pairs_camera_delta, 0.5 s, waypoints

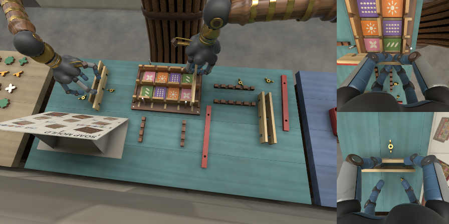R -385 -135 822, 31 34 89, -74 67 0, 89, tips 0 -54 179, 54 0 179, 0 54 179, -54 0 179. L 122 -193 747, -6 31 95, -62 -75 21, 12, tips 0 16 178, 16 1 177, -2 -15 178, -16 -2 178. Base. Camera 1604, -6 -33 -94

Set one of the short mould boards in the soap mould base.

R: position x=+0 y=+0 z=+0 rotation rx=+0.0 ry=-0.1 rz=+0.0 grip=+1 thumb thumb_x=+0 thumb_y=+0 thumb_z=+0 index index_x=+0 index_y=+0 index_z=+0 middle middle_x=-1 middle_y=+1 middle_z=+0 ring ring_x=+0 ring_y=+0 ring_z=+0 | L: position x=+0 y=+0 z=+0 rotation rx=-1.9 ry=+3.2 rz=-1.6 grip=-12 thumb thumb_x=-1 thumb_y=-8 thumb_z=-4 index index_x=-10 index_y=-9 index_z=-6 middle middle_x=+8 middle_y=+12 middle_z=-7 ring ring_x=+13 ring_y=+9 ring_z=-8 | base forward=+0 left=+0 turn_left=+0.0
